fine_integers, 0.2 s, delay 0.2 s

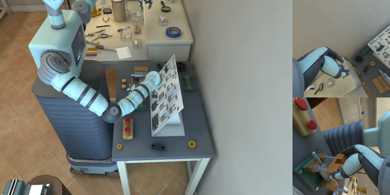R 367 -47 159, -4 46 -89, -99 -12 -2, 71, tips 12 1 105, 18 84 106, 4 83 106. L 403 309 497, -1 0 -100, -99 -17 1, 17, tips 13 -19 105, 13 -60 105, 5 -36 62. Base. Camera 466 -918 1113, -3 66 -75, 100 5 0
36701,-4666,15853,-20751,18366,4840,7051,1237,61,10485,1836,8437,10573,365,8308,10562,40328,30892,49701,23968,-20231,-56,1655,1315,-1890,10465,1301,-5981,10524,515,-3630,6203,0,0,0

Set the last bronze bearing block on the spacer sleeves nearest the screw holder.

36685,-4710,15550,-20747,18370,4821,5560,1270,2800,10304,1707,7057,10878,454,6830,10512,40303,30891,49709,23974,-20237,-64,1703,1352,-1870,10466,1295,-5982,10522,483,-3646,6172,-1,0,0
